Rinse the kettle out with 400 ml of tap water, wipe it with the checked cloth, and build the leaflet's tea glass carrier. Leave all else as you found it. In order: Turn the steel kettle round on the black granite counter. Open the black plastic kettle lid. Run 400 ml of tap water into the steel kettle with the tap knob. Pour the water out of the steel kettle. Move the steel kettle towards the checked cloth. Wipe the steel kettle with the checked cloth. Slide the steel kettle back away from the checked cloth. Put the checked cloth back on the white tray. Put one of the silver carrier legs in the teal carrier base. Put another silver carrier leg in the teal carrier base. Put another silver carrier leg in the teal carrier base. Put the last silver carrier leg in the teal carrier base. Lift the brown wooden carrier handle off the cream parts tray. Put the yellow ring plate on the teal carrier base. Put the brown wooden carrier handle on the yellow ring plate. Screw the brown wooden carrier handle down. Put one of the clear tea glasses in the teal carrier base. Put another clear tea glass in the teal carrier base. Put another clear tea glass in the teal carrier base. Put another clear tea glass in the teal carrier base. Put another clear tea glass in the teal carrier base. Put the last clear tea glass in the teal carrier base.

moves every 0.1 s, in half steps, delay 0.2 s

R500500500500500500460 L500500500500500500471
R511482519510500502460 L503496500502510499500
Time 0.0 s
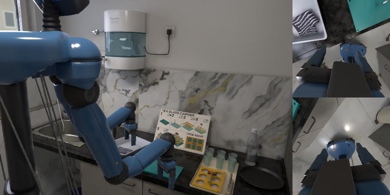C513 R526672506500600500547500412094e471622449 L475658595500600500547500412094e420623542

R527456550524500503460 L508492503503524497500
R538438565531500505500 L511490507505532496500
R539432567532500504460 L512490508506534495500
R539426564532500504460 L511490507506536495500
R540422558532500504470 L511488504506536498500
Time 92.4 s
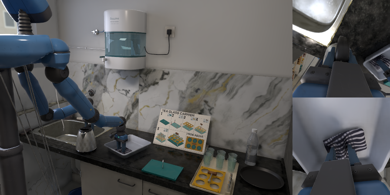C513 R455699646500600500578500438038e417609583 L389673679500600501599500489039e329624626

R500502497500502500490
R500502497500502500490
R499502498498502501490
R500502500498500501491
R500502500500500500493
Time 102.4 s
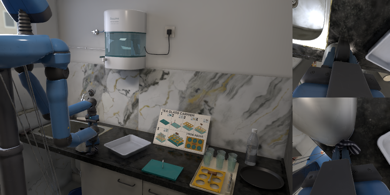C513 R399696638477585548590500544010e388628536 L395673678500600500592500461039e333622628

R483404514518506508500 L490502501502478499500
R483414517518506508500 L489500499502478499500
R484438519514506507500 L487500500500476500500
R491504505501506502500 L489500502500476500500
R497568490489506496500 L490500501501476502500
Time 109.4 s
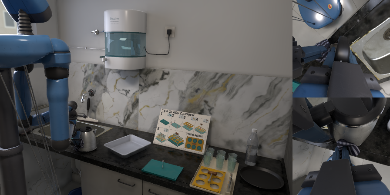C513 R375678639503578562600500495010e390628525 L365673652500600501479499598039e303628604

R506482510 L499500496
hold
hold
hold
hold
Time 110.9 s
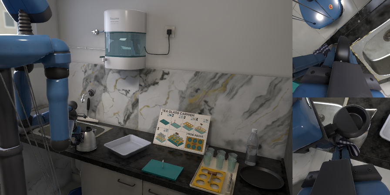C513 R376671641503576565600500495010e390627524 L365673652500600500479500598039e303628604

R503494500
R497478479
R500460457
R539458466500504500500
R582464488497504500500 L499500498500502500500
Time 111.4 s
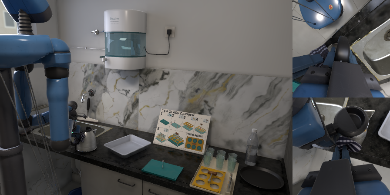C513 R376668638503575566600500495010e390627522 L365673652500600500480500598039e303628604

R602470499494506500500 L498500513500516500500
R607478505493508501500 L497500527500532500500
R605498515487512503500 L499500533502536499500
R602520523481516506500 L500500531502538499500
R600532530477520507500 L503500531501538502500
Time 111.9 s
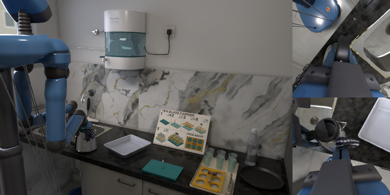C513 R399660635505578562600501491010e386627519 L364673655499600500496500600039e304628605

R594538530472522508500 L506500532500536500500
R587536528471524509500 L506500529500536500500
R582528525471526509500 L509500529502538499500
R576520521471524509500 L511500528502538499500
R574514516474524509500 L513500528502536499500
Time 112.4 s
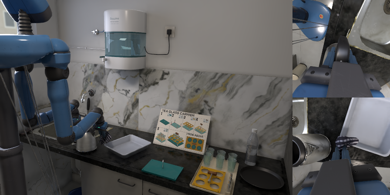C513 R427670643507592538595505469010e393627548 L366673664500600500536500593039e309628610

R573508511474526509500 L515500527500536500500
R573502508474526509500 L517500525500536500500
R572500504474524509500 L520500523500536500500
R568506500474524509500 L522500523502536499500
R551536495480518507500 L523500520502538499500
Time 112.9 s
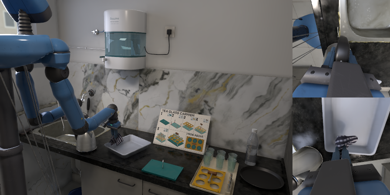C513 R446672646504599514586504449010e404622566 L369673671500600500564500577039e314628614

R530570492487512503500 L524500519502538499500
R512578495 L524500516502536499500
R503570500 L525500513500536500500
R498566501 L526500512500536500500
R498560501500502500540 L528500511500536500500
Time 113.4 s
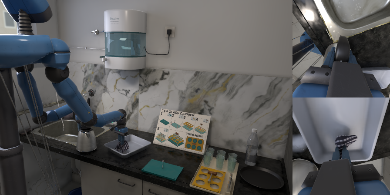C513 R456687645500600500579500439010e414613578 L376673676500600500587500549039e320627620

R499536498500502500540 L529500509500538500500
R500508500502502499540 L529500506500538500500
R499500498502500499540 L530500504500536500500
R499500498500500500540 L530500501500536500500
R499498498500500500534 L530500498500538500500
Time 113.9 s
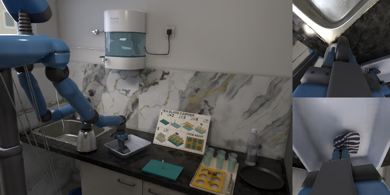C513 R455697645500600500579500439019e416611581 L384673679500600500599500515039e325625624

R500496500 L530500498500538500500
L529500497500538500500
R500492500 L529500494500536500500
R500468500 L528500492500536500500
R500446500 L528500489500538500500
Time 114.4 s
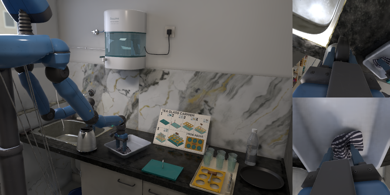C513 R455697645500600500579500439060e416611581 L392673679500600500598500479039e331623627

R500438500 L527500485500538500500
R499436498 L525500483500536500500
R500436500 L525500483500536500500
R499442498 L524500482500538500500
R499464498 L520500480500538500500
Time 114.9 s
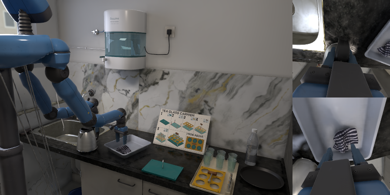C513 R455681645501600501579500439060e413614577 L400673676500600500584500446039e335622628

R500488500 L521500482500538500500
L530500495500536500500
L539500511500536500500
L541500517500536500500
L538500517500534500500
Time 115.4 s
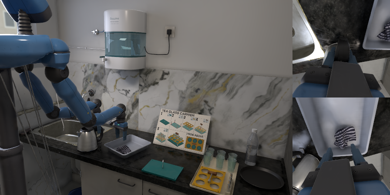C513 R455675645501600500579500439060e413614577 L407674672500600500558500419039e339620628

L523498512500520500500
hold
L500498500
hold
L503498500500502500500
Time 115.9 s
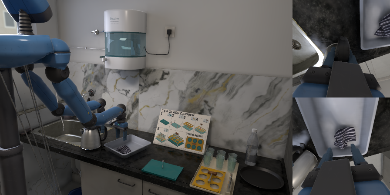C513 R455675645500600500579500439060e413614577 L414674675500600500541500409039e346616632

L516500507500516500500
L529500512500530500500
L534500515500536500500
L533500514500538500500
L530500514500538500500
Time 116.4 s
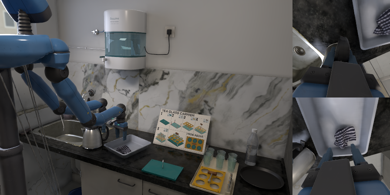C513 R455675645500600500579500439060e413614577 L418674677501600500526500404039e349614634

L526500512500536500500
L525500513500536500500
L522500513500536500500
L520500514502536499500
L517500514500536500500
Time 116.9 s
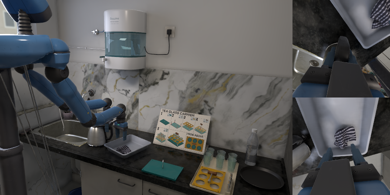C513 R455675645500600500579500439060e413614577 L425674681500600499490500401039e357607639

L517500517500536500500
L514500517500536500500
L512500516500538500500
L510500515501534502500
L505500509501520502500
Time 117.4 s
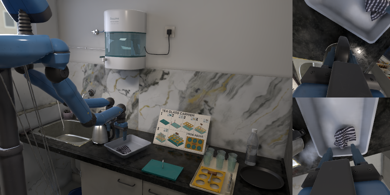C513 R455675645500600500579500439060e413614577 L430673685501600499455500411039e363601643

hold
hold
hold
hold
hold
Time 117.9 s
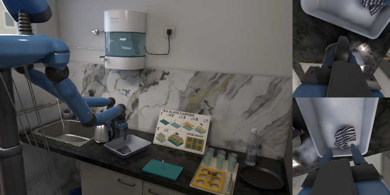C513 R455675645500600500579500439060e413614577 L431674686500600499444500417039e365598644

R500500503
hold
R500500500
hold
hold
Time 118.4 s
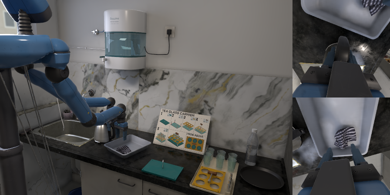C513 R455675645500600500579500439060e413614577 L431674686500600499444500417039e365598644

L501500502500500500521
hold
hold
hold
hold
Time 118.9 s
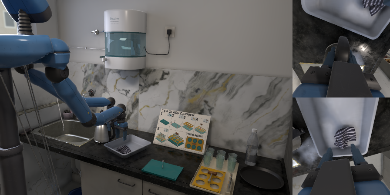C513 R455675645500600500579500439060e413614577 L431673686501600499445500417039e365598644

hold
hold
hold
hold
L499498498
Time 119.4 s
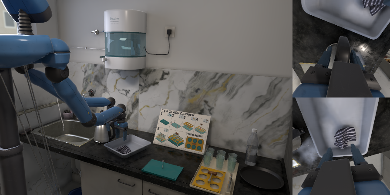C513 R455675645500600500579500439060e413614577 L431674686500600499444500417060e365598644

hold
hold
hold
R534502476500508500464 L500464500
R570506450500516500500 L500428500
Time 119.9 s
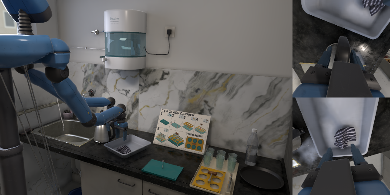C513 R455675645500600500579500439060e413614577 L431673686500600499444500417060e365598644

R580506437500518500500 L499414498
R576504435500516500500 L499420498500500500475
R573504432500516500500 L492452507495494488500
R569506430500518500500 L480486514490488477500
R565506428499518498500 L473500518489484472500
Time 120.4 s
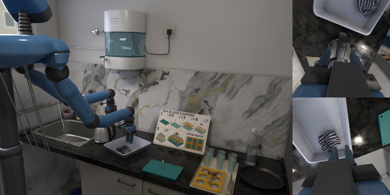C513 R474676631500600500570500429024e419614572 L431655686503600499445501417060e363600643

R561504427499516498500 L472494516491484471500
R558504424500516500500 L471488512492486470500
R556506418500518500500 L471482506492486470500
R553506415499518498500 L469476503492486470500
R549504413499516498500 L466472503492486470500
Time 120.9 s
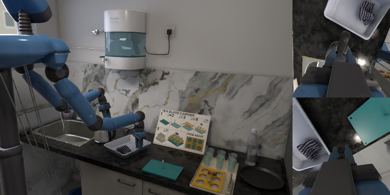C513 R491678610500600500557500418024e426615564 L423653691530595493458507409035e349611643

R545504411500516500500 L463466500492486470500
R542506411500518500500 L461460497495488470500
R537506411499518498500 L459454493497488469500
R534504408499518498500 L458448488495488467500
R529504404500518500500 L453442482495490467500
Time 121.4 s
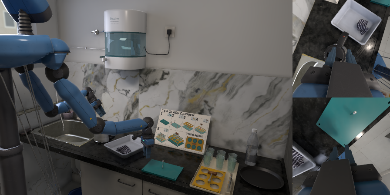C513 R504680585500600500542500409024e431615555 L413643691558582493473511404035e333620637

R524504411500516500500 L456442480497490471500
R514504446 L474464485498494483500
R504502483 L492488497
L501500502499500498500
hold
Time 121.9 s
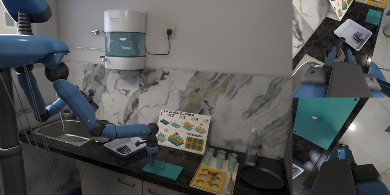C513 R510681565500600501531501405024e433615546 L403630686575566497484514402035e320625627

hold
hold
hold
R499498498
R499498498 L497500500
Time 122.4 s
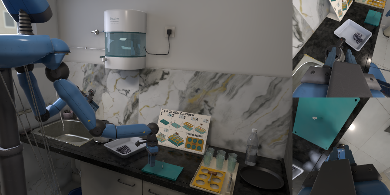C513 R510681565500600500531500405024e433616546 L404631687576565497484513402035e320625627

L498500501
hold
hold
hold
B500498500
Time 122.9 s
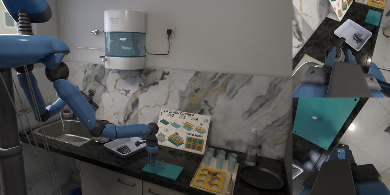C513 R510681565500600500531500405024e432616546 L404631687576565497484513402035e320625627

B501494502
B503487504
B504480505
B505473506
B506467508
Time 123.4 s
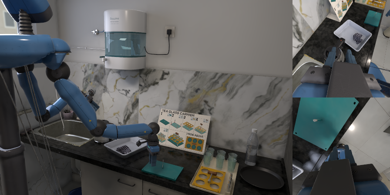C513 R513680564501600500532500405024e435616545 L405631686576565497485513402035e322625626

B507461510
B508457512
B509452513
B510447514
B511443515
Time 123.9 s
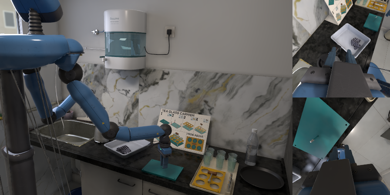C513 R531681560500600500535500406024e452616538 L419631677576565500489514402035e337625615

R503502497 B512441516
B512438516
B512436516
B512435517
B513435517
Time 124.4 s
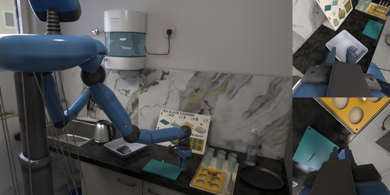C513 R560681554500600500541500409024e481616529 L441631665576565505495513401035e361625598

B513435517
B512437517
B512439516
B511441515
B511444515
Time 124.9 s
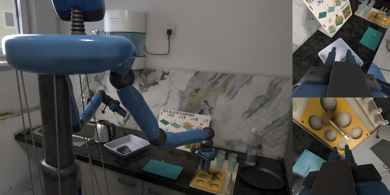C513 R591681551500600500547500412024e514616520 L465631653575565510501514401035e390625581

B510448514
B509452512
B507458511
B507464510
B506469508
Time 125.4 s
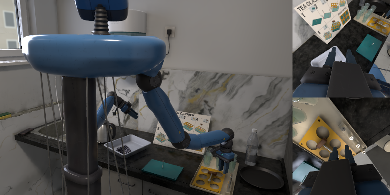C513 R617681549500600500551500414024e543616514 L486631644574565514506514401035e416625569

B505475506
B503482505
B502488503
hold
hold
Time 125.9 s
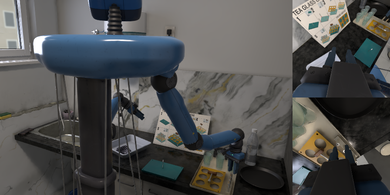C513 R629681549500600500554500416024e558616512 L496631641574566516509514401035e429625563

hold
hold
hold
hold
R502500511500498500500
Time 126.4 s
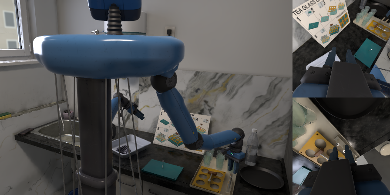C513 R629681549500600500554500416024e559616512 L496631641574565516509513401035e430625562

R500500524
R497498518500498500500
R497498505
R498498501
hold
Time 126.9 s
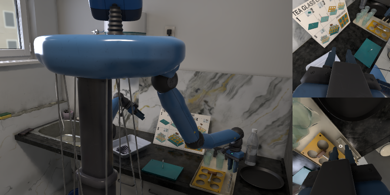C513 R630681552500600500555500416024e560615513 L496631641574565516509513401035e430625562

hold
hold
hold
R498500501
R500500503
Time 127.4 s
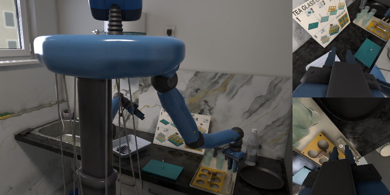C513 R630681552500600500555500416024e560615513 L496631641574565516509514401035e430625562

hold
hold
hold
R499524498
R497548500
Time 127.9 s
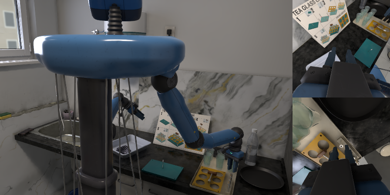C513 R630681553500600500555500416024e560615514 L496631641574565516509514401035e430625562

R498558501
R500554503
R498534501
hold
R499498498
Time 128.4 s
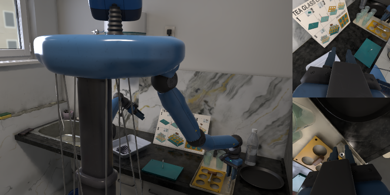C513 R629694553500600500555500416024e562613515 L496631641574565516509514401035e430625562

R499498498500500500476
hold
hold
hold
hold
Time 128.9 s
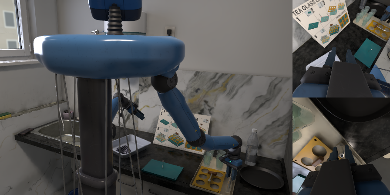C513 R629694553500600500555500416024e562613515 L496631641574565516509514401035e430625562

hold
hold
hold
R499490498
R499476498
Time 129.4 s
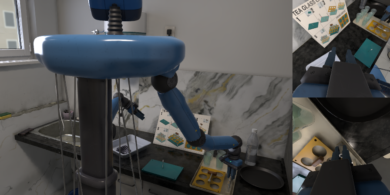C513 R629694553500600500555500416012e562613515 L496631641574565516509514401035e430625562

R500456500
R495438504
R475434517
R449442533
R430466547
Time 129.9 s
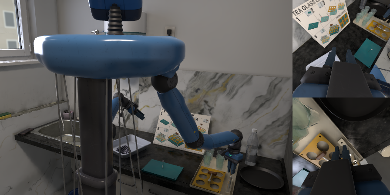C513 R628683554500600500555500416012e560615514 L496631641574565516509514401035e430625562

R419486559
R416496564
R414500566
R413500564
R414500563
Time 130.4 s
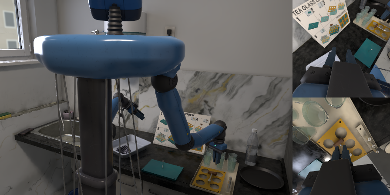C513 R605676571500600500555500416012e547620516 L496631641574565516509513401035e430625562

R414500563
R412500560
R410500558
R412500557
R409498554
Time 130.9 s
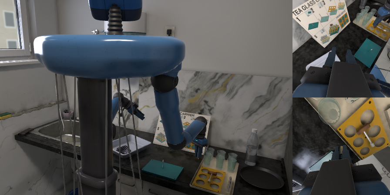C513 R583677586500600500555499416012e539621520 L496631641574565516509514401035e430625562

R408498550
R406500544
R403500541
R402498536
R400498531
